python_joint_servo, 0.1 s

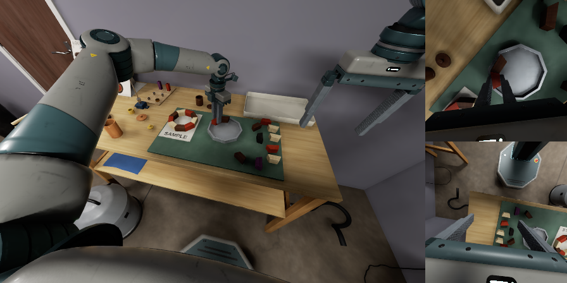R joints 120 49 -91 120 -63 98 -107, 467 -235 266, 0 0 -100, 0 100 0, 128. L joints 102 21 -112 80 -75 75 15, 689 110 46, -1 0 -100, -65 -76 1, 23. Torso joints 647. Camera 132 15 519, 64 14 -75, 21 -98 0
right.servo_j([2.088, 0.857, -1.592, 2.093, -1.092, 1.714, -1.872])
right.gripper.move(0.128)
left.servo_j([1.784, 0.363, -1.957, 1.399, -1.306, 1.306, 0.258])
left.gripper.move(0.023)
torso.move(0.647)

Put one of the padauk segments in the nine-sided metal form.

right.servo_j([2.072, 0.838, -1.621, 2.098, -1.119, 1.675, -1.724])
right.gripper.move(0.088)
left.servo_j([1.785, 0.361, -1.957, 1.395, -1.304, 1.309, 0.255])
left.gripper.move(0.039)
